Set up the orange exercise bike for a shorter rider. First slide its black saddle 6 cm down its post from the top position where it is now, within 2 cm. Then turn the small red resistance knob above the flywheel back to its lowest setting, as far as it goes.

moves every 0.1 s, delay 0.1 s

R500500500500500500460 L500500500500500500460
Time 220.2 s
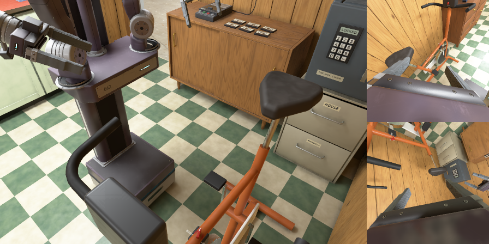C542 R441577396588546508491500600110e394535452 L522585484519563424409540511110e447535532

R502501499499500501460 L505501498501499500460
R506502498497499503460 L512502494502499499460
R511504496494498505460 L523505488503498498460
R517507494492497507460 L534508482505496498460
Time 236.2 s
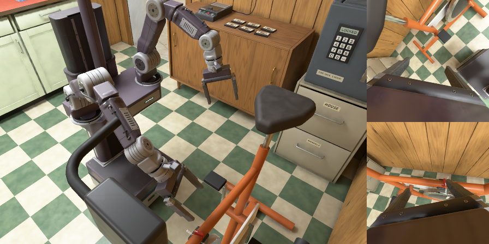C542 R513689359563576481471500404110e434609416 L546669472526595482405528512110e478584518

hold
hold
hold
hold
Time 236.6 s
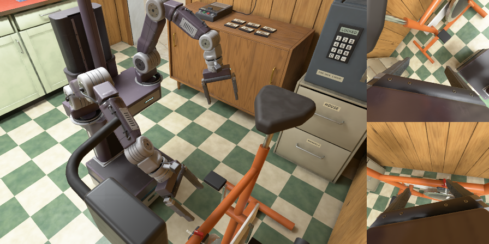C542 R513689359563576481471500404110e434609416 L546669472526595482405528512110e478584518

hold
hold
hold
hold
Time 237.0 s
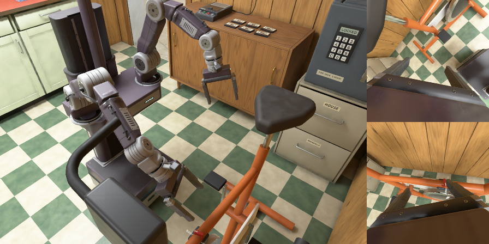C542 R513689359563576481471500404110e434609416 L546669472526595482405528512110e478584518

done
